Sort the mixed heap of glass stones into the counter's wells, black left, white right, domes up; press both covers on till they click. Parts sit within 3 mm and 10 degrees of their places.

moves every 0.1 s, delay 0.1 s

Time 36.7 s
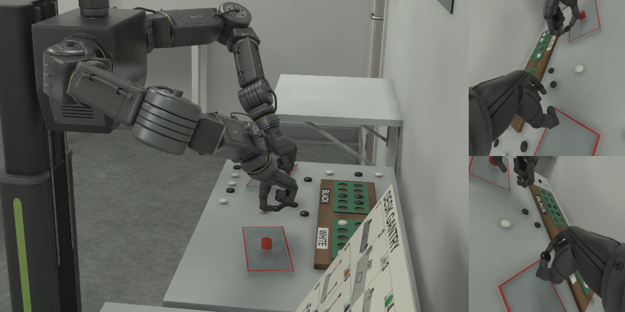C519 R530653602499600500586501551009t515524591i515553592m505538553r492534548l482534544e477581526 L529653653500600500435501576017t514481591i514441592m505463562r492466555l482467550e500575735

R556499528500510499500e535503545 L450502510500507501500
R556499528500510499500e532503547 L449506510500507501500
R555500527500510499500r499501499e529505549 L451510509500507501500
R555500527500511499500e526507551 L459512508500506500500e481517514
R555500527500511499500e523509556 L470513505500505500500
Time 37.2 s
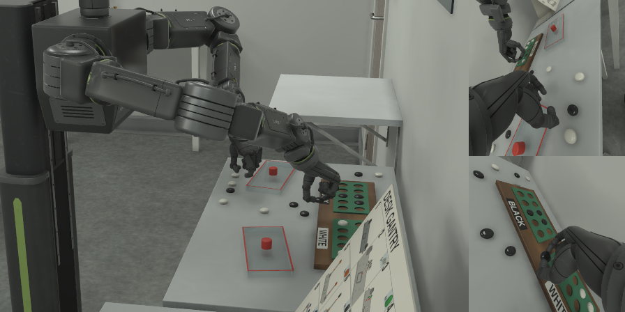C519 R555653614499600500592501538009t515524591i515553592m505538553r492536547l482535543e492582545 L508656657500600500444501583017t514481591i514441592m505463562r492466555l482467550e492579744

R556503527500511499500e519512561 L483511503
R553507525500510498500 L492509501
R538508517500509498500
R520507509500508498500
R506506502
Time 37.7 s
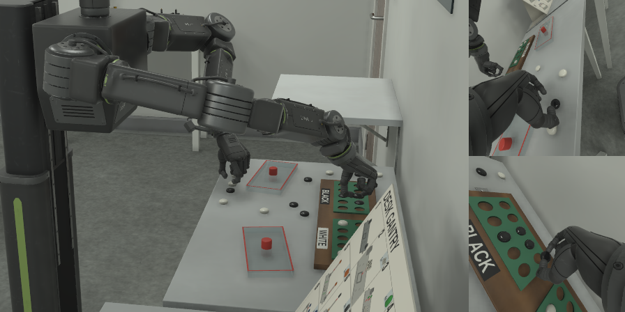C519 R576655624499600500597501524009t515524591i515553592m505538553r491536547l482535543e500587569 L502660659500600500446501584017t514481591i514441592m505463562r492466555l482467550e488584747

R501505499
R499504498
hold
hold
hold
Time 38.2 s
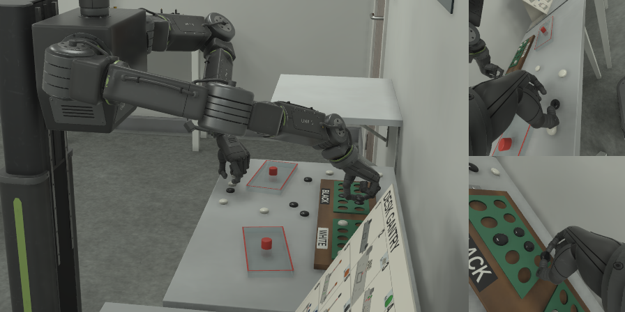C519 R577657625500600500598500521009t515524591i515553592m505538553r491536547l482535543e500589573 L502660659500600500446501584017t514481591i514441592m505463562r492466555l482467550e488584747

hold
hold
hold
R498499498
L499500498
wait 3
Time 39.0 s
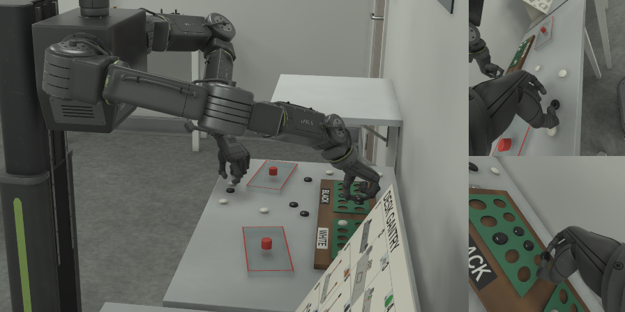C519 R577657624500600500598500521009t515524591i515553592m505538553r491536547l482535543e500589572 L502660658500600500446501584017t514481591i514441592m505463562r492466555l482467550e488584746

hold
R499503499
R499507499
R499510499
R499510499t500505498i501495498
R498509499t500502499i500498499
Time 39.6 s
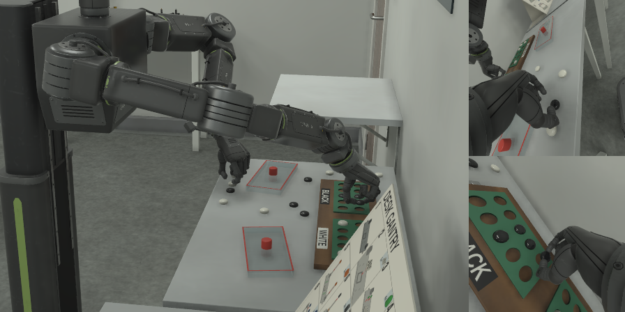C519 R577660624500600500598500521009t515524591i515553592m505538553r491536547l482535543e500590573 L502660658500600500446501584017t514481591i514441592m505463562r492466555l482467550e489584746

R499506499t500499500i500501500
R499503500t500498500i500501500
R499500500t500497500i500502500
R498494500t500497500i500503500
R496487500500499500500t499496500i499505500m500499503r500500502l500500502
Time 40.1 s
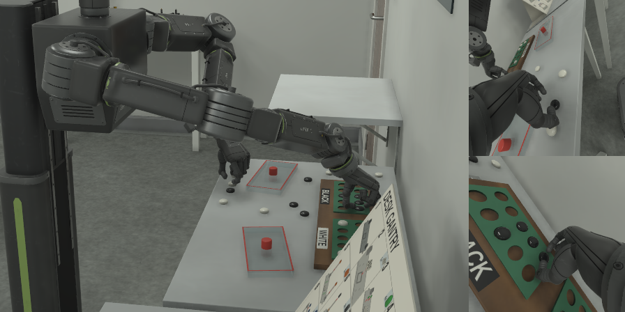C519 R578662624500600500598500521012t515521591i515555592m505538553r491536547l482535543e499592574 L502660658500600500446501584017t514481591i514441592m505463562r492466555l482467550e489584746

R486477503500494500500t499498500m500500505r500499503l500499502
R474472507500488500500m500500505r500498506l501498505e501478476
R461478512500484500500m500500505l500499503
R452488515500482501500m500499504r500500503
R447496517500481501500m500499504r500500502l500500501
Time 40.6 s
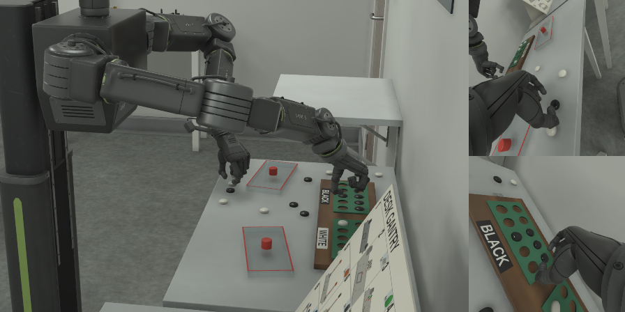C519 R569654627501600500594499534017t514519591i514559592m505537559r491534553l482533547e499586566 L502660658500600500446501584017t514481591i514441592m505463562r492466555l482467550e489584746

R446499518500481501500r500500502l500500501e496495482
R446504518500481501500l500500501e496497485
R447509518500481501500l500500501e496503489
R456513515501483501500r500500501l501500501e497506493
R467514511501485501500l501500501
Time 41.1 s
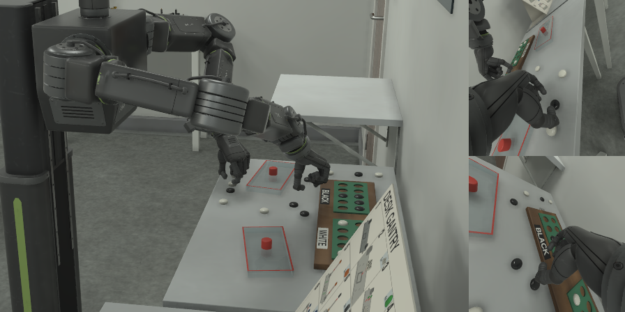C519 R547655635500600499581500559016t514519591i514559592m505536563r491534555l481533548e497584558 L502660658500600500446501584017t514481591i514441592m505463562r492466555l482467550e488584746

R481512505
R490509502500495500500l500500501
hold
hold
L499499500
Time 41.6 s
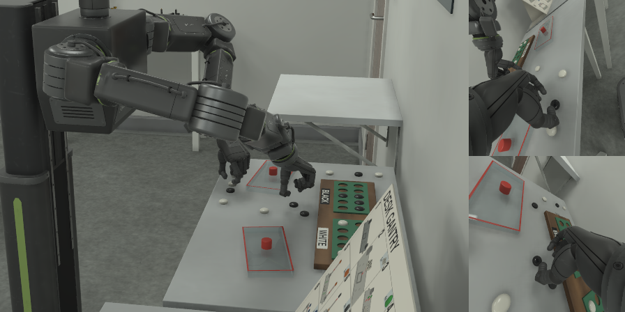C519 R540659638500600500574500567016t514519591i514559592m505537563r491534556l482533550e497586557 L502660658500600500446501584017t514481591i514441592m505463562r492466555l482467550e489584746

hold
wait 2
R499511499
R499521499t500503500i500497500
R499524499t501505500i501495500
R499519499i501495500
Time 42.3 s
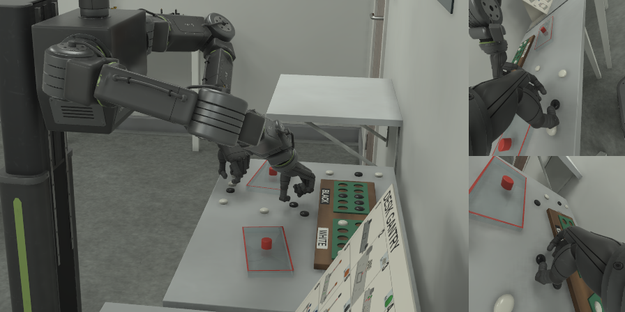C519 R540664638500600500574500567014t514520591i514558592m505537563r491534556l482533550e497589558 L502660659500600500446501584017t514481591i514441592m505463562r492466555l482467550e488584746

R499511498t500503500i500495500
R499505499t500502500i500495500
Rt499498500i500499500
Rt500501499i501497499m500500498r500500499l501500499
Rt500505498i501495498m500500497r500500497l501500498
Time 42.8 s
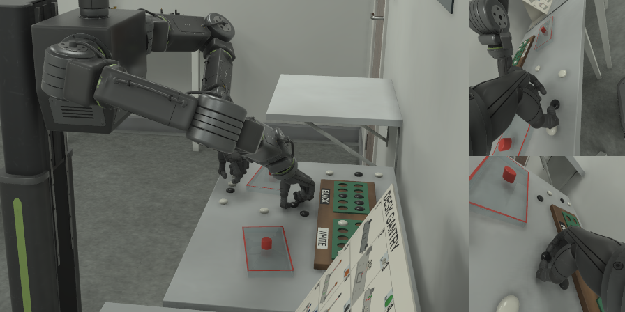C519 R541667638500600500574500567010t514522591i515553591m505536562r491534556l482533550e496592559 L502660659500600500446501584017t514481591i514441592m505463562r492466555l482467550e488584746

Ri501495498
R498496499t501506498i501493498m500500497l500500498
R499490499m500500497r500500498l500500498
R500485499r500500498
R504482499m500500497r500500498l500500498e503485500
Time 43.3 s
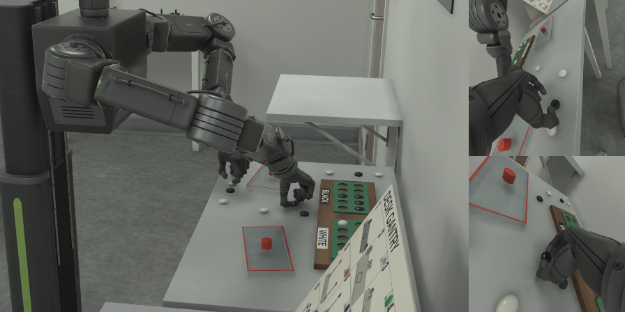C519 R541666638500600500574500567008t515524590i515552591m506537558r492534552l482533547e496592559 L502660658500600500446501584017t514481591i514441592m505463562r492466555l482467550e488584746

R518479497e505480505
R535477496m500500497r500500498l500501498
R547479495
R552482495
R553488495m500501499r500501498l500501499
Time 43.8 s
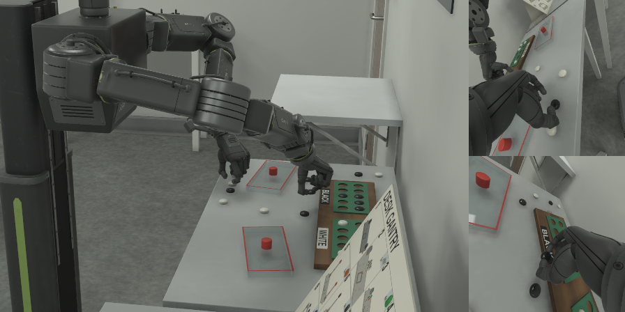C519 R553657636500600500574501567008t515524591i515552592m506537554r492534549l482534544e498584561 L502660659500600500446501584017t514481591i514441592m505463562r492466555l482467550e488584746

R550494495
R535499496
R518503497
R505505498
R501504499
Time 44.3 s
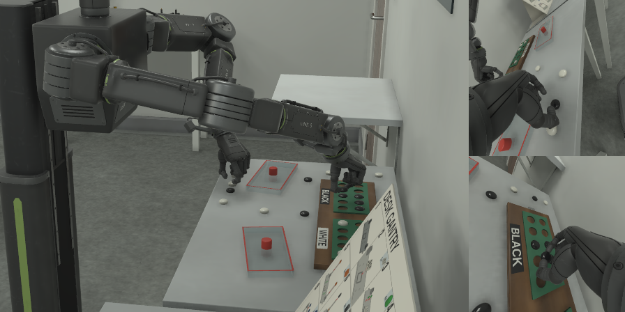C519 R569656635500600500574500567009t515524591i515552592m506538553r492535548l482535543e500587571 L502660659500600500446501584017t514481591i514441592m505463562r492466555l482467550e488584746

R499503499
hold
hold
hold
hold
R498503500 L500511499
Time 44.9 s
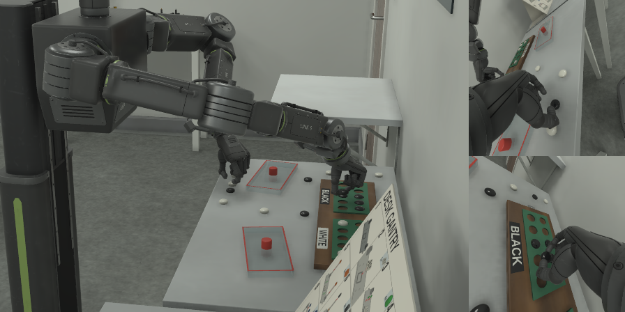C519 R569657634500600500574500567009t515524591i515553592m506538553r492535548l482535543e500588572 L502660659500600500446501584017t514481591i514441592m505463562r492466555l482467550e488584746

R497508500 L500521500t500497500i500503500
R497511500 L500524500t500495500i501505500
R498510500t500504498i501495498r500501499 L500519500i501505500
R498508500t500501499i500498499r500501500 L499511499t500497500i501505500
R498506500t500499500i500501500r500499500 Lt500498500i500505500
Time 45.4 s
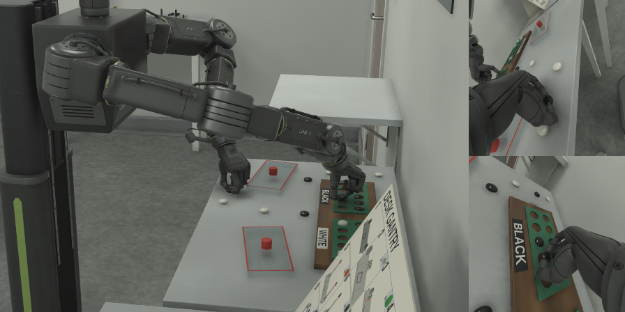C519 R569661635500600500574500567009t515524591i515553592m506538553r492535547l482535543e500590572 L503667659500600499446501584010t515477591i515445591m505463562r492466555l482467550e489588745

Rt500498500i500501500r500499500 Lt500501500i500501500
R499500499t500498500i500502500 L499503500t500498499i500502499m500500499r500500499l501500499
R499494499t500497500i500503500 Lt501496498i501504498m500500497r500500497l501500498
R497487498500499500500t499496500i499506500m500499503r500500502l500499502e502490495 L499502500t501495499i501505499
R489477495500495500500t499498500m500500505r500500505l500499503e501483483 L499497500t501495499i501506499m500500497l500500498
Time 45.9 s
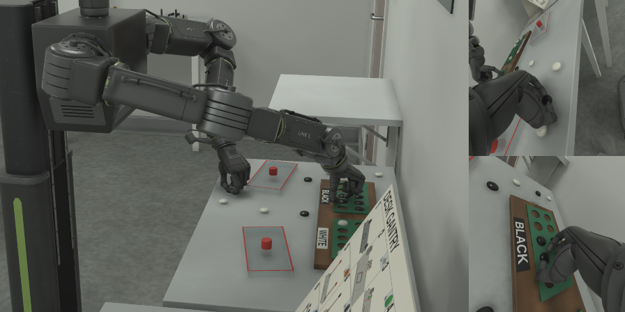C519 R569661635500600500574500567013t515521591i515556592m506538553r492534548l482535543e499591573 L503667658500600499446501584008t514476589i515446590m506463560r492466554l483467548e489588745

R479473490501490500500t499499500m500500505r500500504l501498504e499480471 L499491500m500500497r500500498l500500498
R468479485500486500500m500500505l500500503 L500483500i501507498r500500498
R460490482500484500500m500499504r500500502l500500501 L504476499501498500500t500497499i500504499m500500497r500500498l500500498
R456501481500484501500l500500501 L523476497501492500500t500499499i500502499r500500498
R457508481500484501500m500500502r500500502l500500501 L543478495500486500500m500499498r500499498l500499499
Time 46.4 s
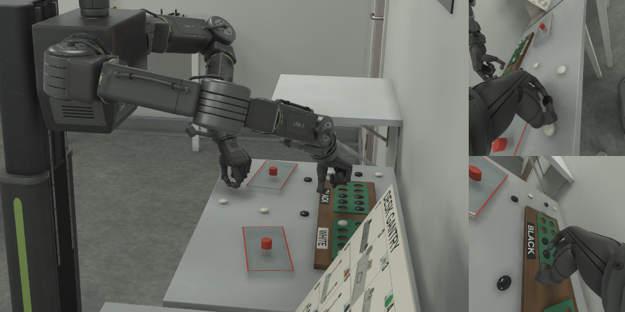C519 R558654630501600500562500578017t514519591i514560592m506536561r492534553l482534548e498584561 L504662659500600500445500584008t515476590i515447592m506463556r492467551l482467545e489586746

R464512484500485501500r500500502 L558481494500481500500e520485485
R473513488500487501500l500500501 L564482494500479500500m500500501r499499500
R484511493l501499502 L565485494500478500500i501504498m500500501
R491508496500496500500r500500501 L565489495500478500500t500498499i501505498r500499500
R496504499 L564493494500478499500t500497499m500500499r500499499l500499499
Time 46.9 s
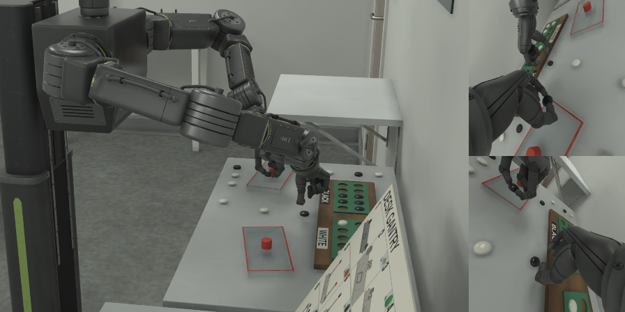C519 R546659625500600500548500588017t514519591i514560592m506537562r492534555l482533550e494587550 L529654656499600500424499565009t515476590i515447591m505463556r491466550l482466545e496580740

L564497494500478499500t500496498i501506498m500500498r500499498e525499469
L564499494500478499500l500499498
L565500495501478499500t500495498m500499498
L565503495501479499500i501506497r500499499
L561506495500479499500
